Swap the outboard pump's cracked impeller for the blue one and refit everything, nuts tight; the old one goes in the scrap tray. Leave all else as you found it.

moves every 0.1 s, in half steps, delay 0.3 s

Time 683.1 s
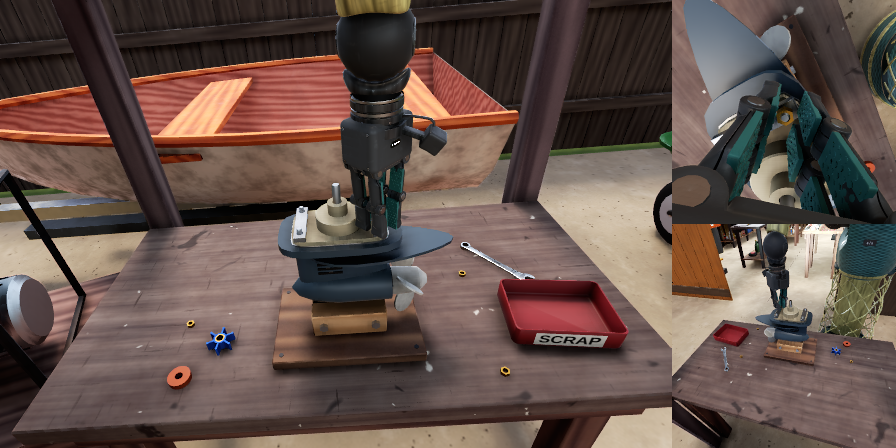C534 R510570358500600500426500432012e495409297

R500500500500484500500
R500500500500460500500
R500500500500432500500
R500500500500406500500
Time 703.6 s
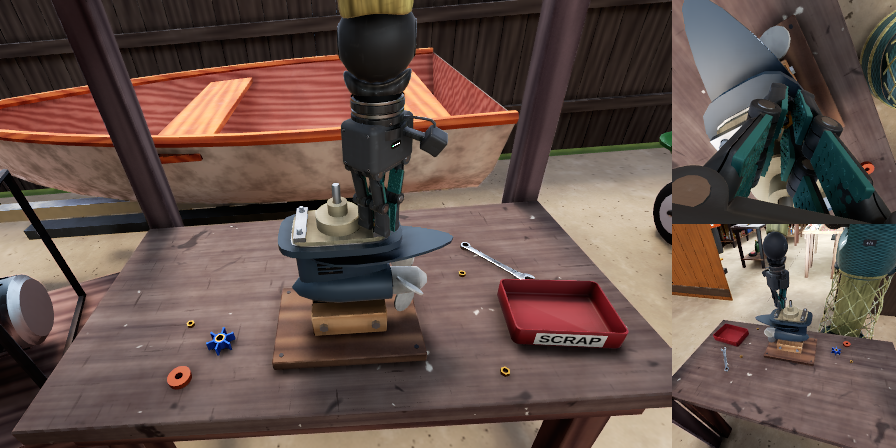C534 R510570357500600500434500425007e500409296

R500502500500386500500
R498502501500386500500e586530470
R498502501501388502500
R500502500501388502500
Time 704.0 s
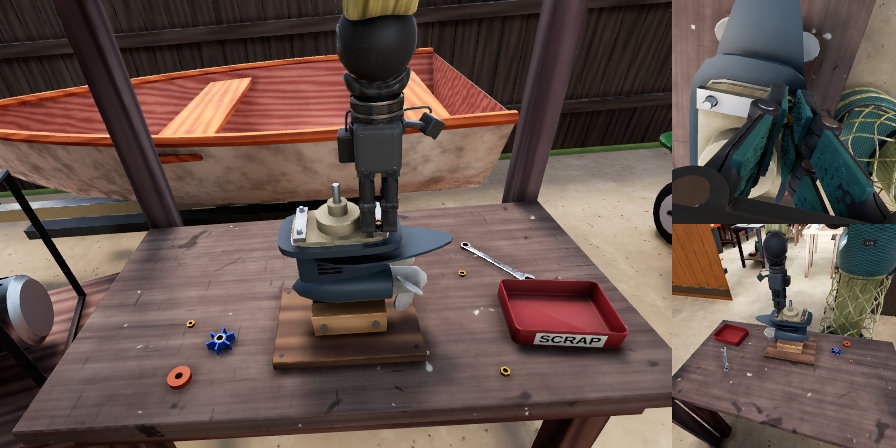C534 R510570357500600500504500400007e515412291

R500502500500386500500e580544471
R500502500500386500500
R500502500501388502500e574550473
R500502500501388502500
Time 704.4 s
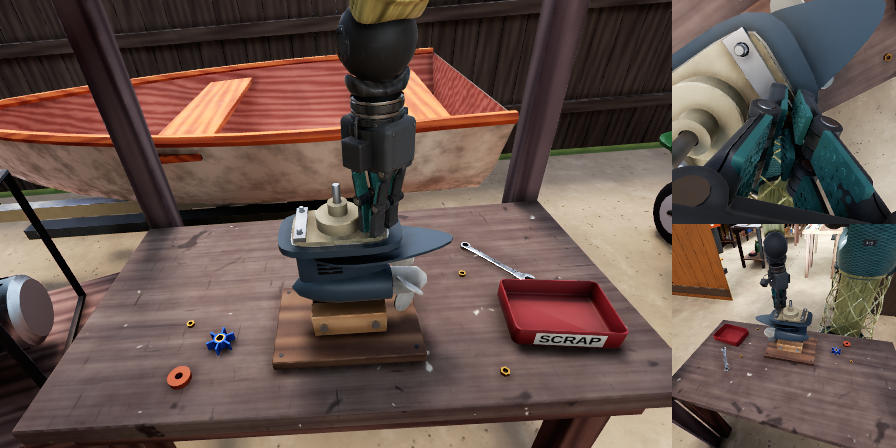C534 R510570357500600500577500436007e532418285

R500502500500388500500e563552477
R498502501500386500500
R500502500501388502500e551548481
R500502500500386500500e547546481
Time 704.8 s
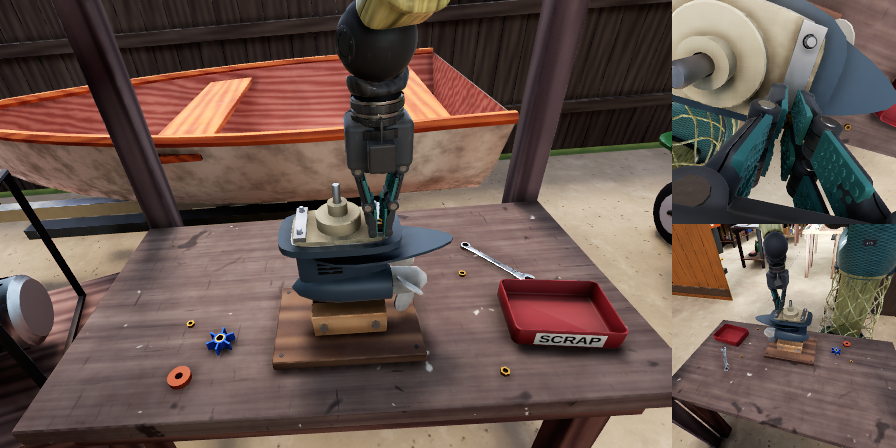C534 R510570357500600500599500514007e547428280

R500502500500388500500
R500502500500392500500e535542485
R500500500500394500500
R500500500501392502500
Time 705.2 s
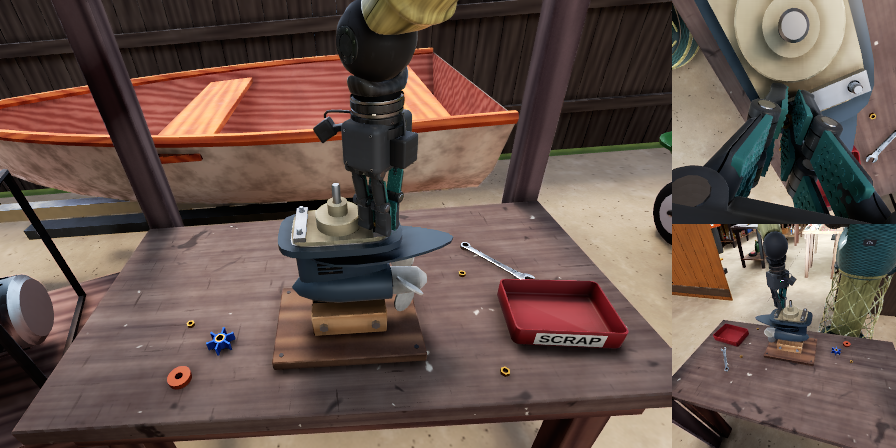C534 R510570357500600500556500583007e557437276

R500500500500392500500e526534490
R500500500500394500500
R500500500500394500500e522532490
R500500500500394500500
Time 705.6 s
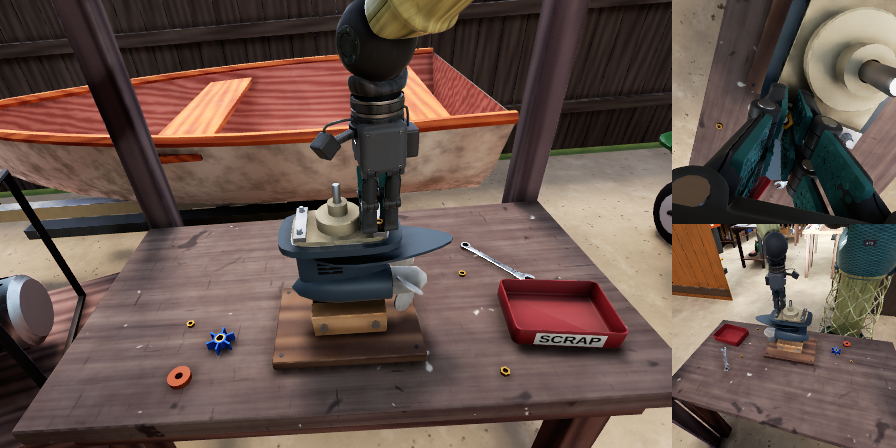C534 R510570357500600500479500598007e564445274

R500500500500412500500
R500500500500452500500
hold
hold
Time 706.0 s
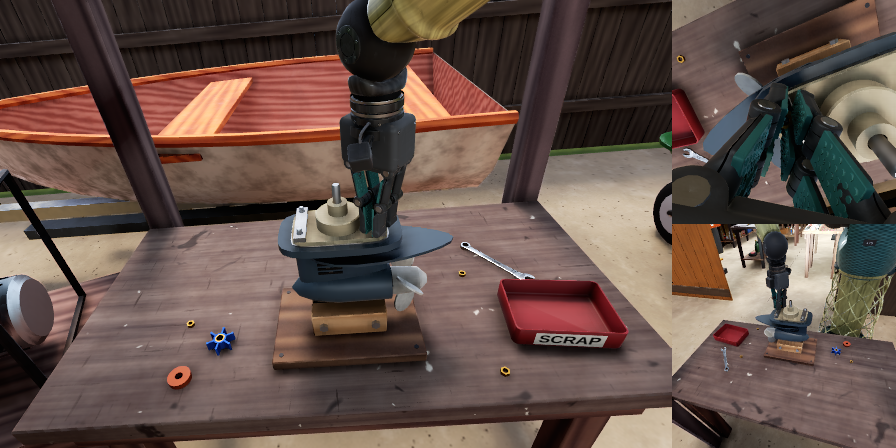C534 R510570357500600500415500553007e568451272

R500502500500500500511
hold
hold
hold
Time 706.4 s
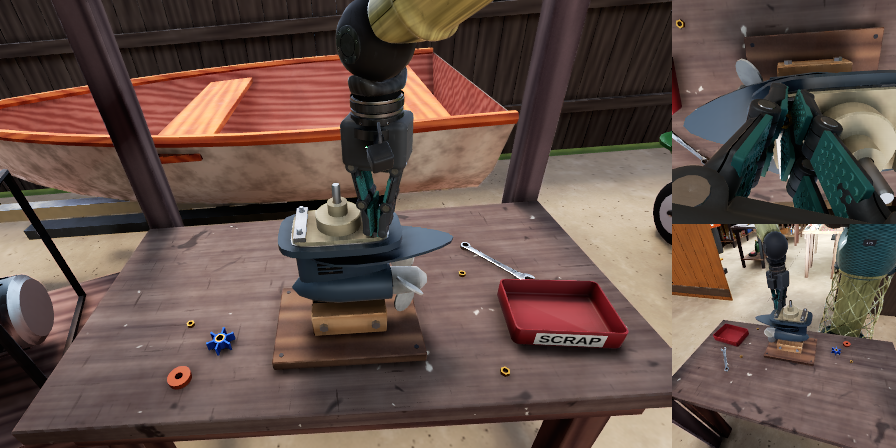C534 R510570357500600500406500534007e569452272

R498500501500504500500
R498496501500536500500e499496498
R500488500500576500500
R499486498500600500500e489472497
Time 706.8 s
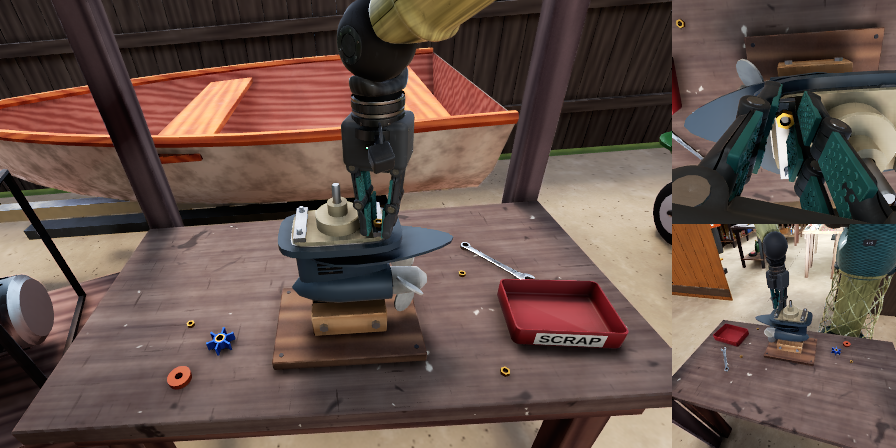C534 R510570357500600500406500533018e569452272

R499486498500606500500e487472501
R499492498500606500500e483470503
R500496500500606500500e479468507
R500498500500606500500
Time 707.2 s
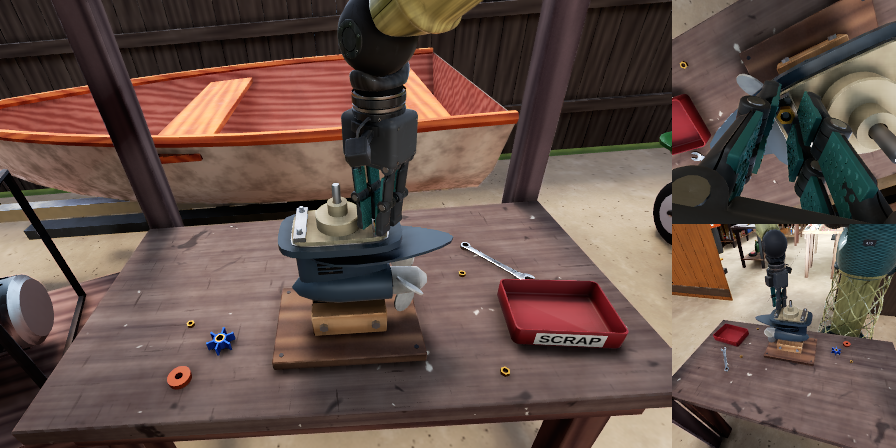C534 R510568357500600500432499573018e567449271

R500498500500604500500e472466511
R498498501500606500500
R497500499498608501500e467464514
R498498501498610501500e465462515
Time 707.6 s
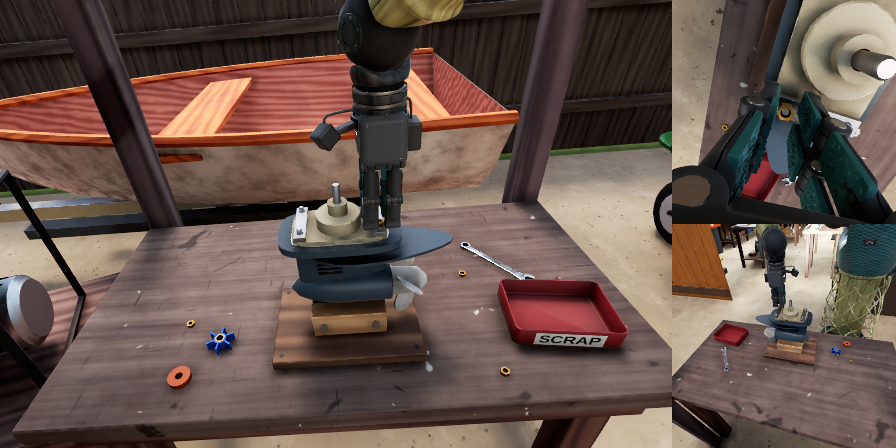C534 R510567357500600501505499600018e563442273

R500500500500612500500e459460516
R500498500499610498500
R499498498500612500500e449456519
R497498499500610500500
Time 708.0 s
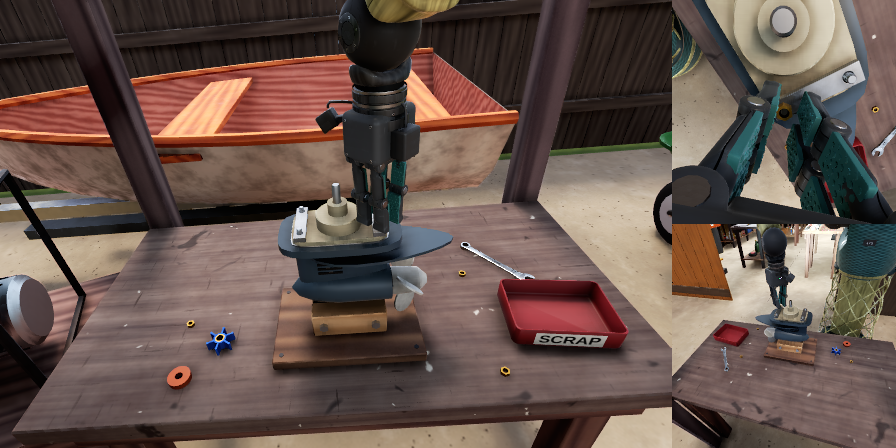C534 R510567357499600500576500565018e556434275

R500500500500610500500e440456524
R500500500500610500500
R498498501498610501500e429460525
R497498499498610501500e428464526
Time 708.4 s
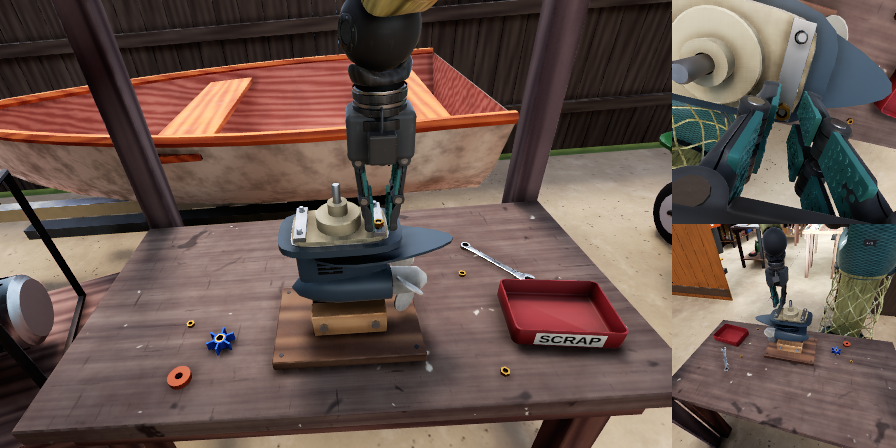C534 R510567357499600501599501487018e544424279

R499500498499612498500
R500500500499610498500e422470528
R498502501500610500500
R498506501500610500500
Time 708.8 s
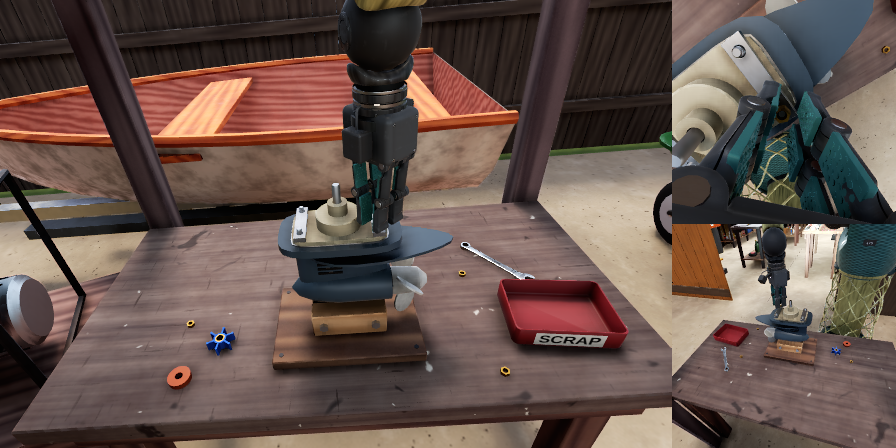C534 R510567357499600500557501418018e529415285

R498508501500610500500e423486534
R497508502500600500500e436492529
R497506499500580500500e448496522
R499504498500552500482
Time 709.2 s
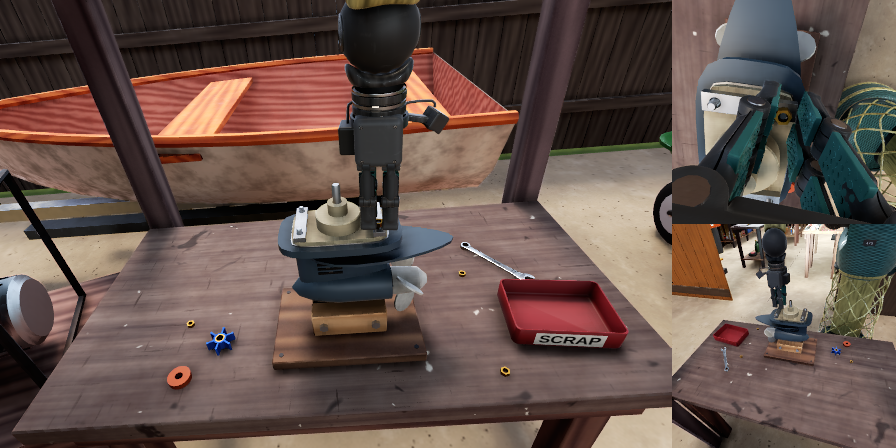C534 R510568357500600500477500403018e511410291

R500500500500522500500
R500498500500506500500
hold
R500498500500488500500
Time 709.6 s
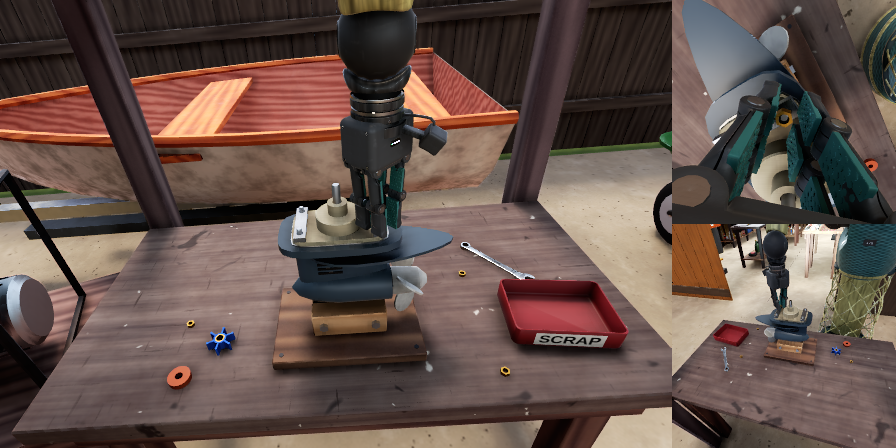C534 R510569357500600500425500433017e500409295

R500498500500468500500
R500498500500444500500
R500498500500420500500e556508481
R500498500500406500500
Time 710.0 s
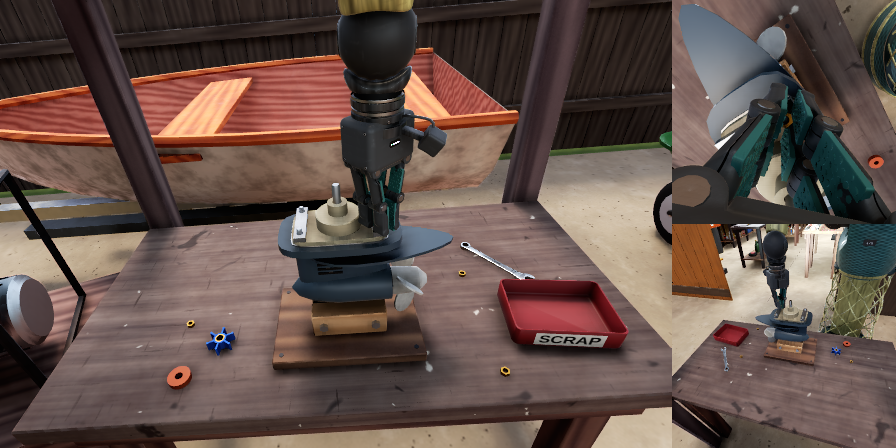C534 R510569357500600500426500433007e500409296

R500498500500400500500e573516475
R500498500500400500500
R500498500500400500500
R500498500500400500500e576528472
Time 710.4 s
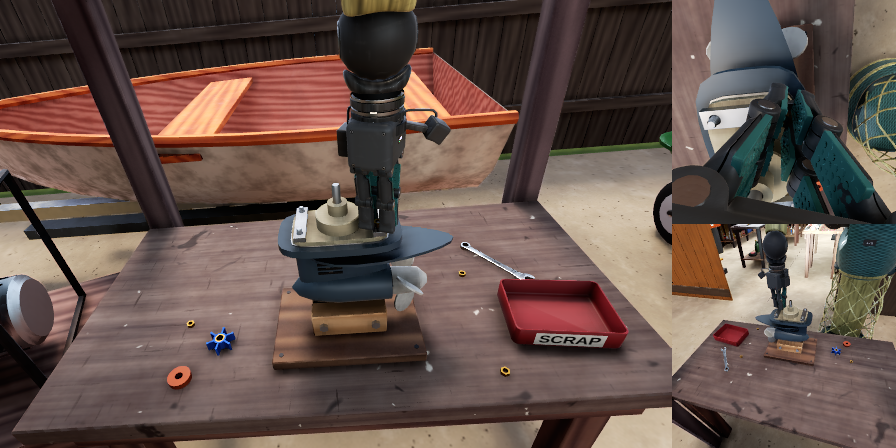C534 R510569357500600500472500404007e510410292

R500498500500400500500
R500498500501400502500
R500500500501400502500e572538474
R500500500500400500500
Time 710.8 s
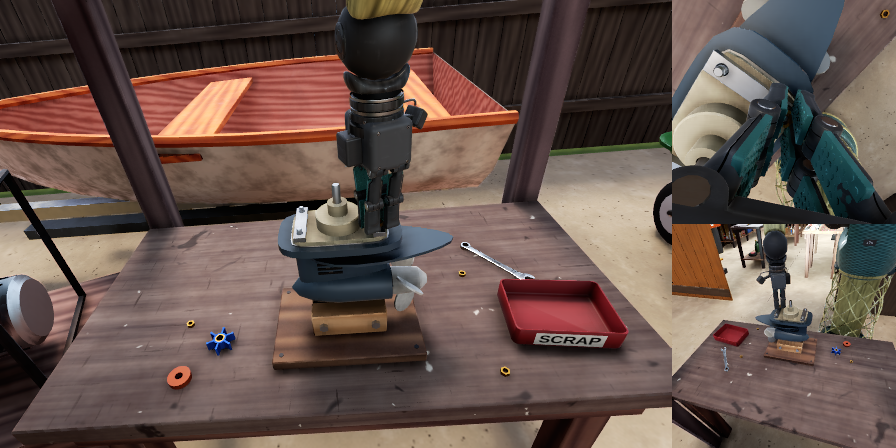C534 R510569357500600500546500411007e526415287

R500500500501402502500e566544475
R500498500501400502500
R500498500500400500500e555544476
R500496500500400500500
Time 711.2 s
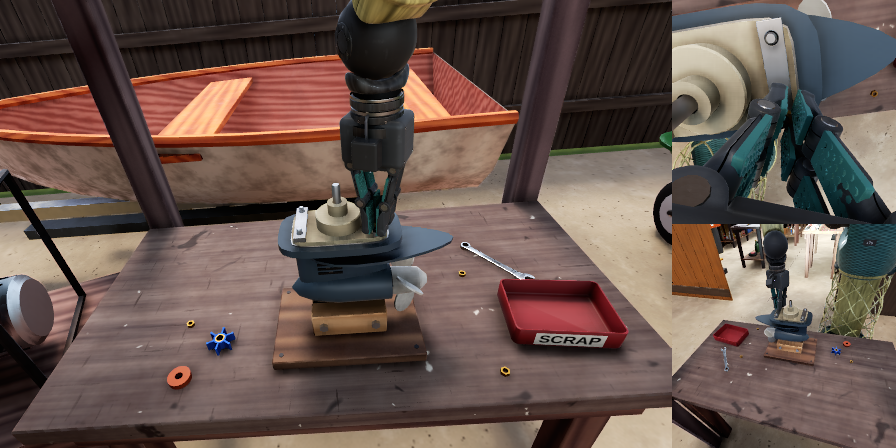C534 R510569357500600500595500468007e540423282

R500496500501400502500e546540479
R500496500500400500500e540538482
R500494500500400500500
R500494500501400502500e534534483
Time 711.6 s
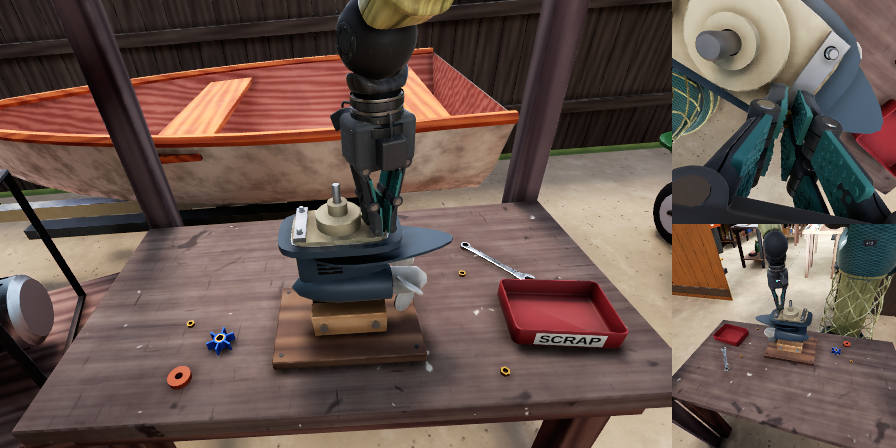C534 R510569357500600500591500542007e552432278

R500492500500400500500e531532485
R500492500500420500500e524528489
R500492500500458500500e511512491
hold
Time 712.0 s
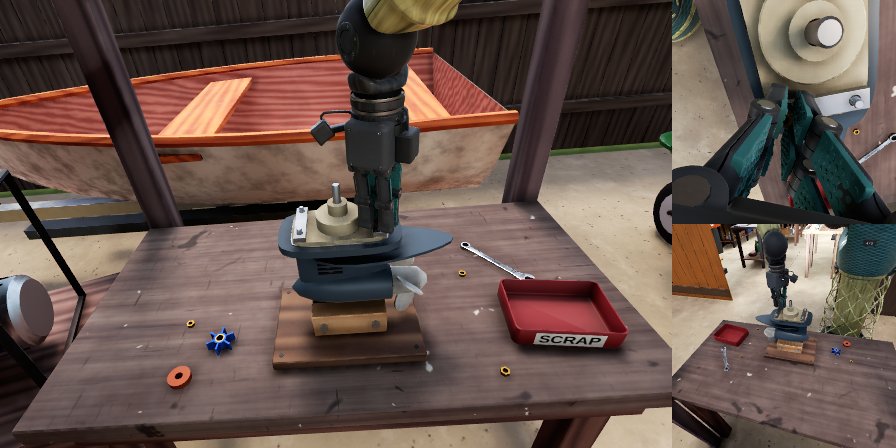C534 R510569357500600500537500593007e560440275

hold
hold
R500492500500482500500
R500492500502460499500
